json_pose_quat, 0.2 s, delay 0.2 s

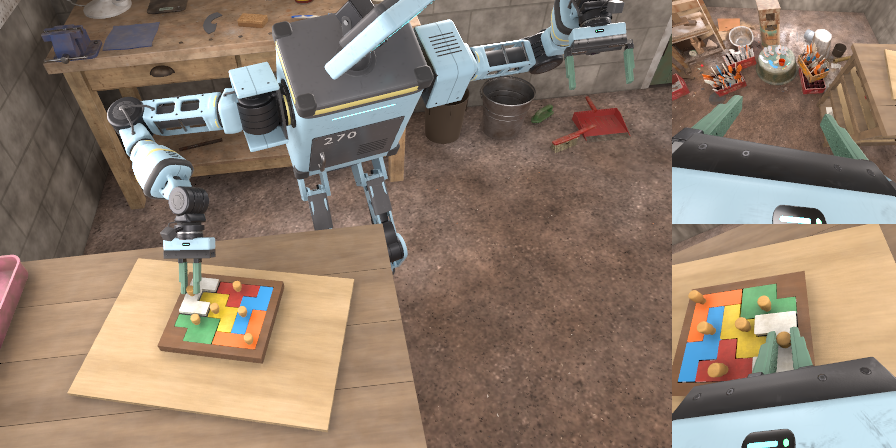R 393 -525 68, 69 -25 -68, -34 -94 0, 19. L 386 496 370, 75 -23 -62, -39 -91 -13, 110. Base. Camera 1222 -361 1078, -66 16 -74, 31 95 -6
{"right": {"position": [0.393, -0.525, 0.068], "rotation": [0.069, 0.902, -0.160, 0.395], "gripper": 0.019}, "left": {"position": [0.386, 0.496, 0.370], "rotation": [0.028, 0.877, -0.207, 0.434], "gripper": 0.110}, "base": [0.000, 0.000, 0.000]}

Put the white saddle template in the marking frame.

{"right": {"position": [0.393, -0.525, 0.061], "gripper": 0.000}}
